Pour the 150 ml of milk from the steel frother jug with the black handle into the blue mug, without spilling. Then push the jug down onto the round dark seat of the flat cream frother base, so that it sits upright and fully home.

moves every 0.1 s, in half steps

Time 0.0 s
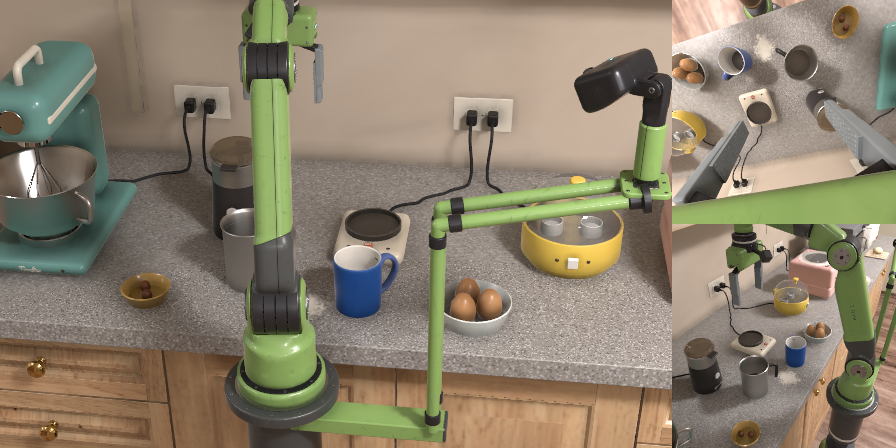C531 R478686665500600500401500515104

hold
R499504499499506501500
R499512496497514500500
R496522493493526501500
R492530488491534502500
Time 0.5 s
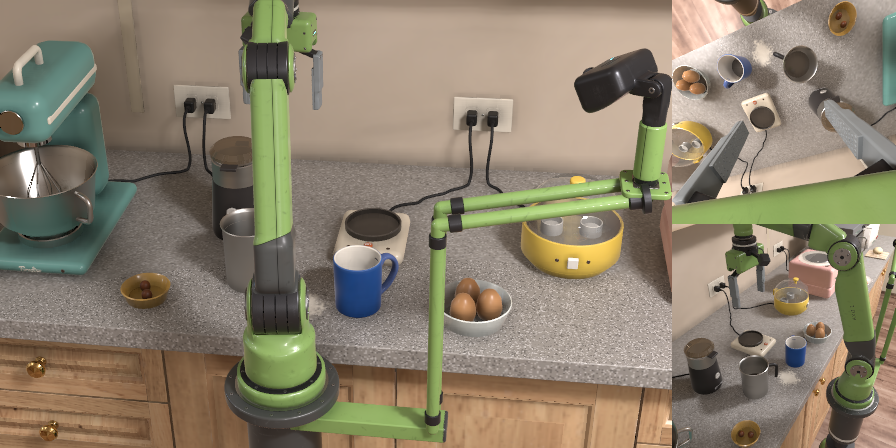C531 R477689664499600497404500527104

R491536487490540504500
R492536485490542504500
R491536487491542505500
R489536485491542505500
R489536485491542505500
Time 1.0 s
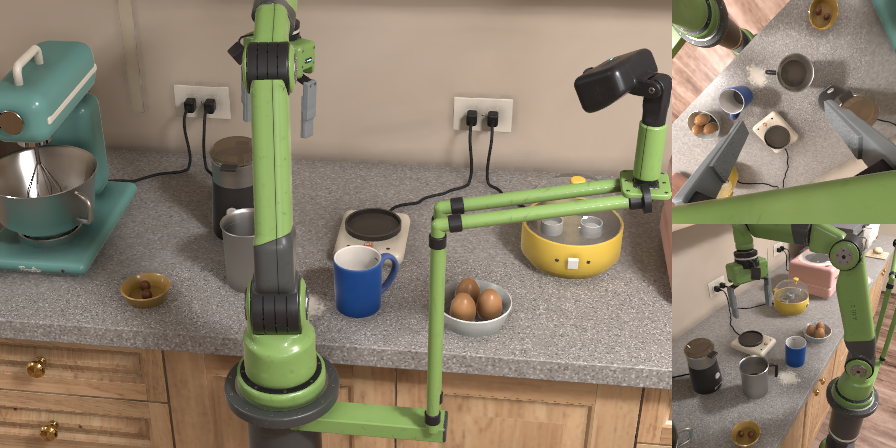C531 R475698661493599491419500559104

R488536487493542507500
R488536487493542507500
R488536487494542508500
R489536488494542508500
R488536490494542508500
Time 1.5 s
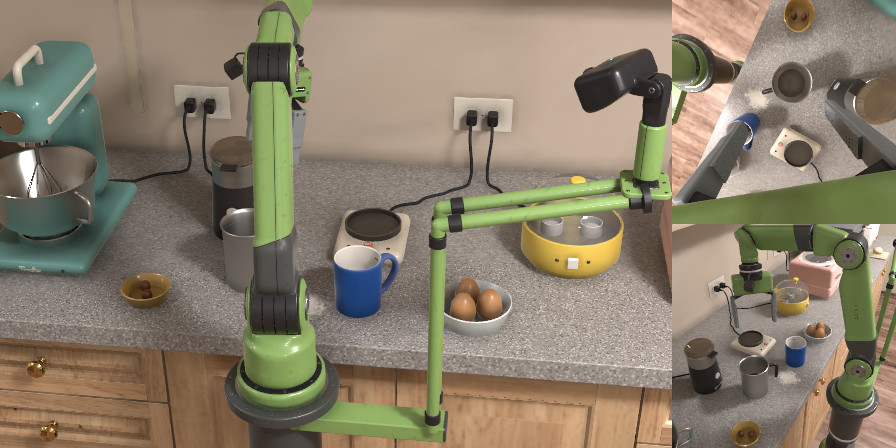C531 R472707658483598489445500583104

R488536490494542508500
R488536490495542510500
R489534491498542510500
R489534491498542510500
R489534494498542510500
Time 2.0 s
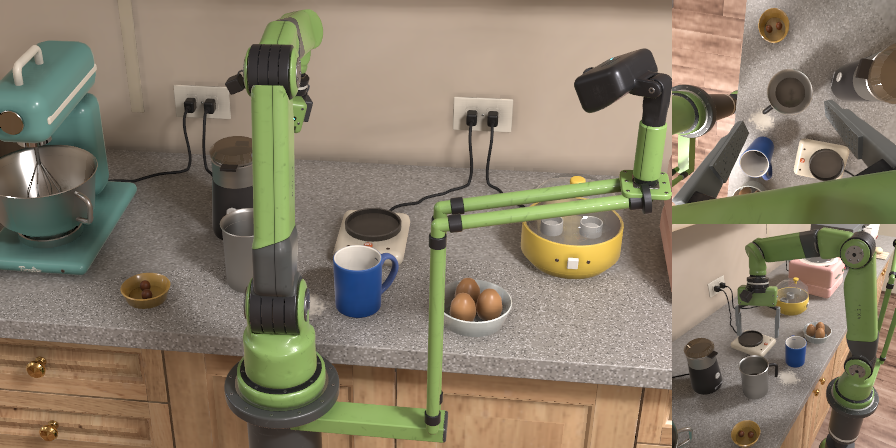C531 R469716655472596494477500597104

R489534494498542510500
R490534495498542510500
R492532494499542511500
R493532495501542510500
R492532497501542510500
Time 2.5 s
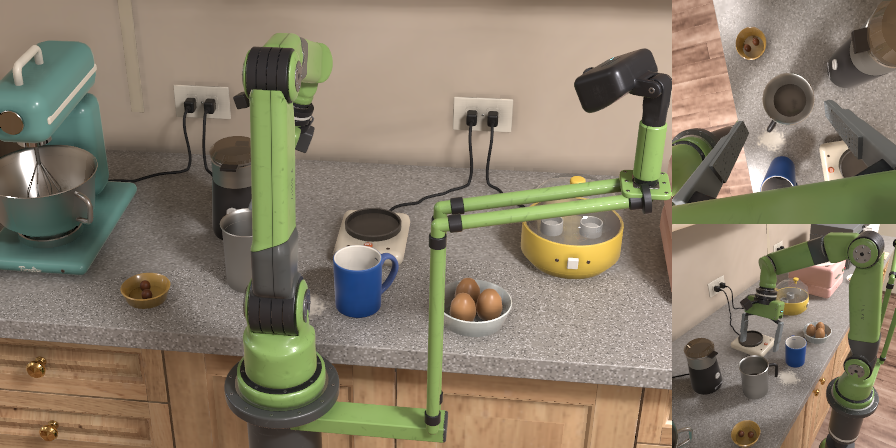C531 R467724654463593505513500599104

R492532497501540510500
R493532498504540510500
R496530498504540510500
R496526501504540507500
R497524500504534507500
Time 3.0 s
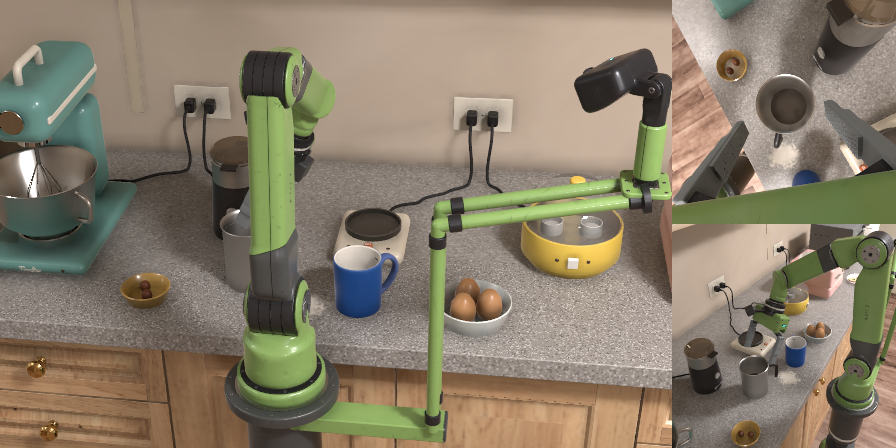C531 R465731654460590520546500589104

R499518501503526506500
R500512500501516504500
R500504500501508501500
hold
hold
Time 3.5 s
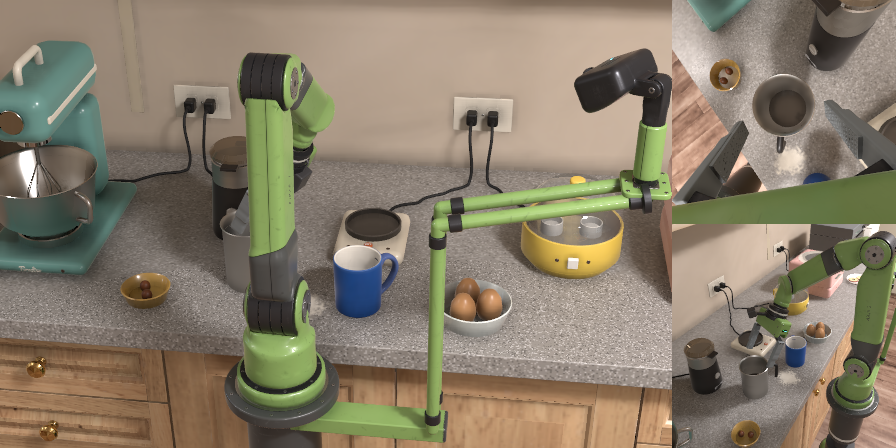C531 R465733654461588526554500584104

hold
R496512501
R493526504
R487546506
R483560508
R481570509
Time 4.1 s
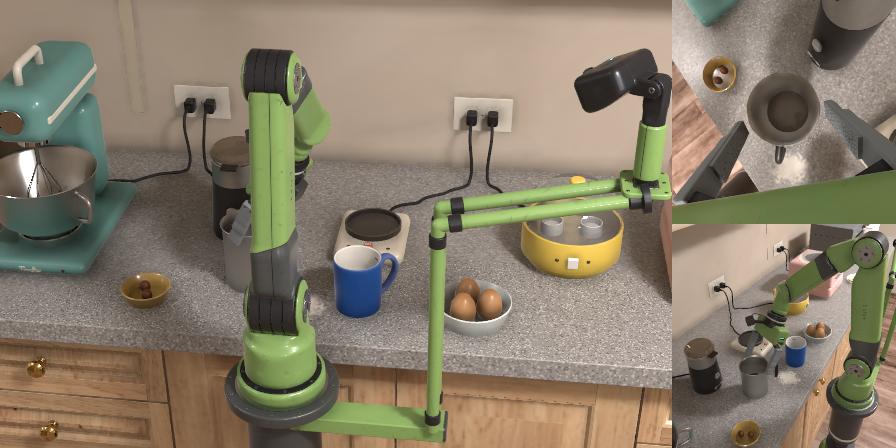C531 R463741655461588526554500584104

R483570511
R485562511
R488550508
R491534505
R496520504
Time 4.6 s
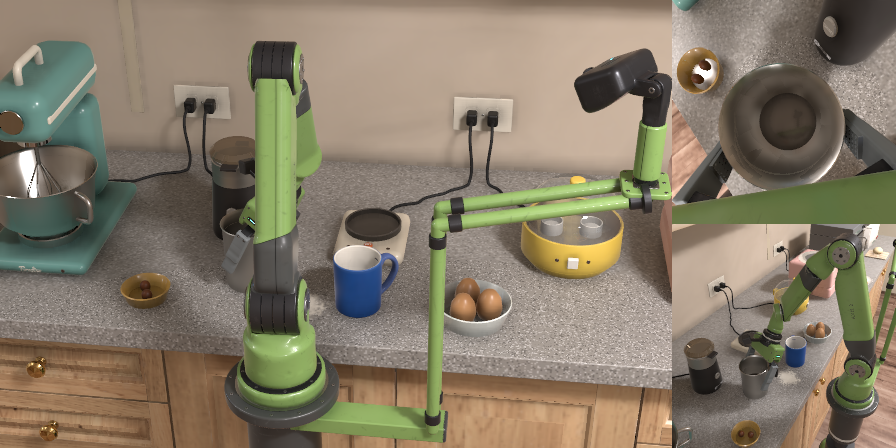C531 R459755657461588525554500584104

hold
hold
R499500499
R499500499500500500460
R500500500500500500460
R500500500500500500460
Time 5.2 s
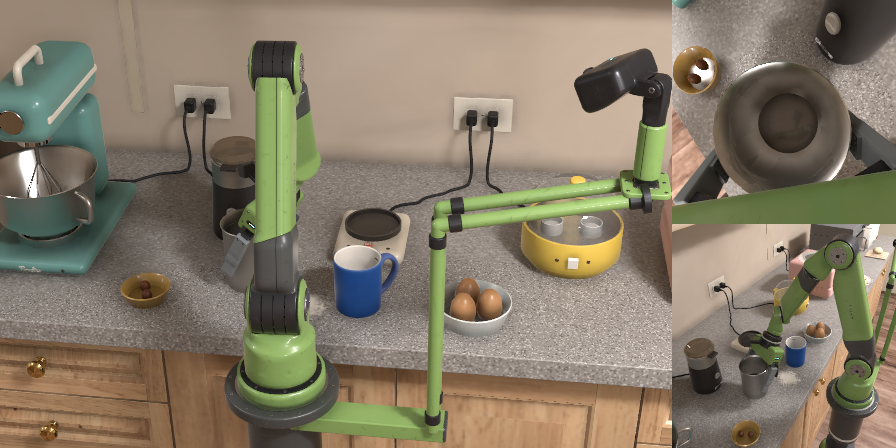C531 R459756657461588526554500584098

R500500500500500500460
R500500500500500500460
R500500500500500500490
R500500500500500500490
R500500500500500500490
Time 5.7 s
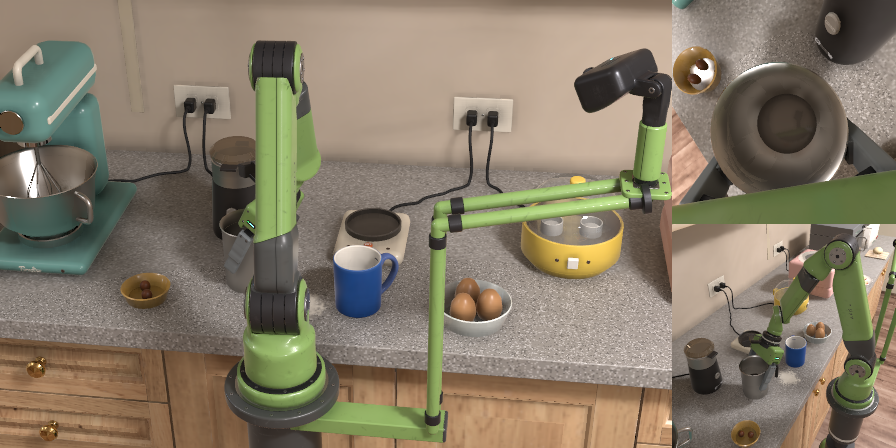C531 R459756657460588526554500584088

hold
hold
hold
hold
R500490500
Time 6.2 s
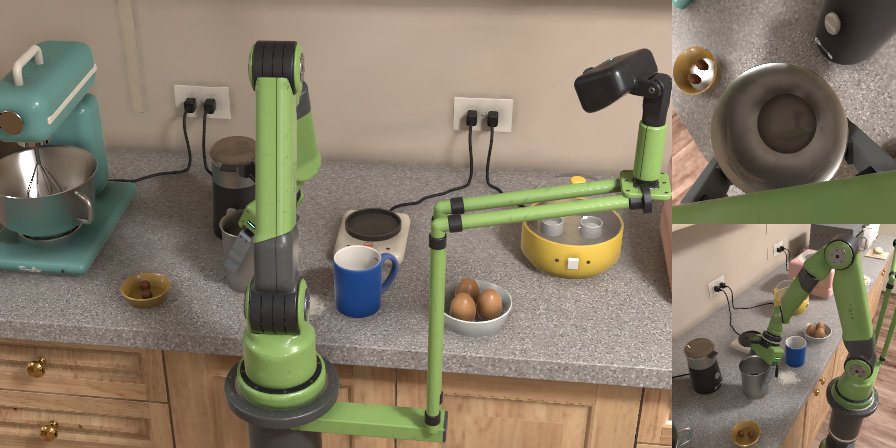C531 R459756657460588525554500584088

R501478499
R512452495
R525430488
R542412478500504500500
R555406469500508500500
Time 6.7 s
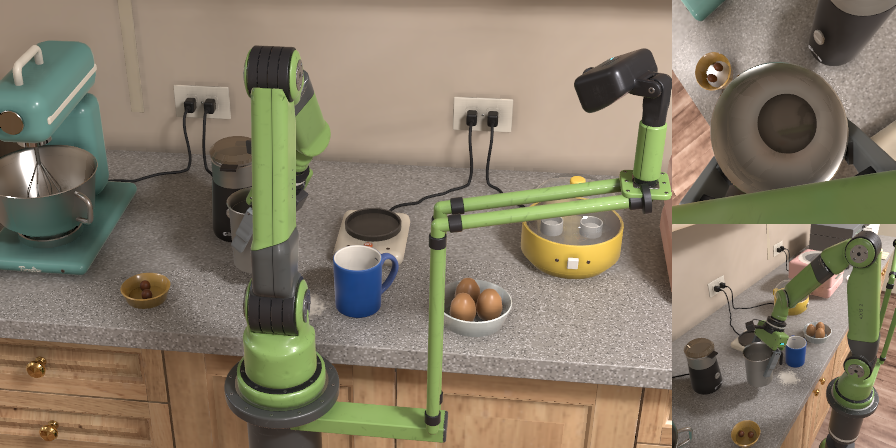C531 R465742654461588526555500583088

R568408462500510497500
R576414455497510494500
R584426450492512488500
R589436446485512481500
R592446443480512475500
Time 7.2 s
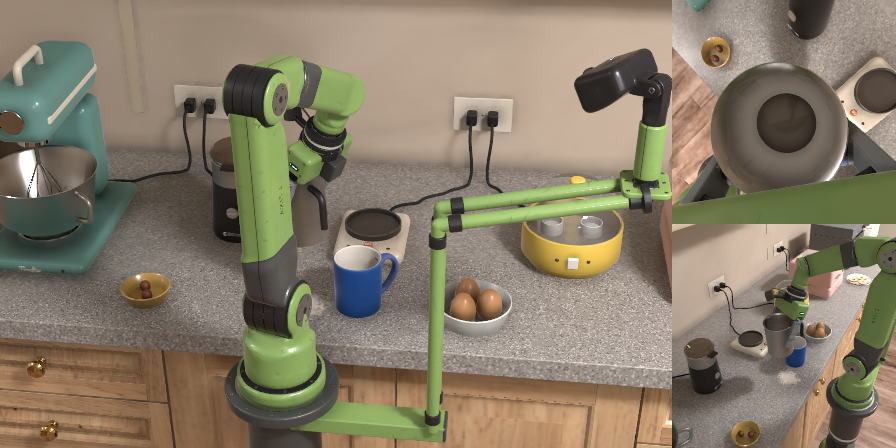C531 R484724642472593523563500578088

R589456443476510471500
R589464443475510469500
R589472443472510469500
R585480444472510469500
R580490446472510469500
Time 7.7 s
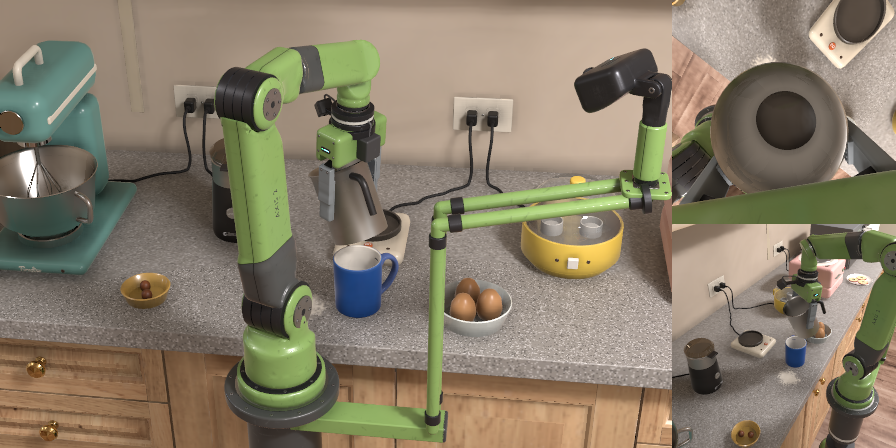C531 R505717629497600503569500572088

R573500450472508472500
R567510452470508470500
R562524455469508472500
R554536461472506472500
R541554471474504478500
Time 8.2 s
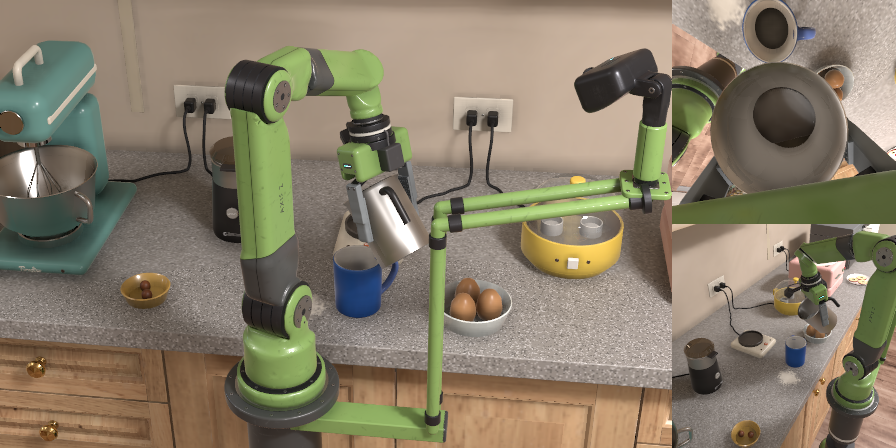C531 R520722618520596479574500567088

R528564483482502484500
R513558494489500491500
R504540499
R499518501
hold
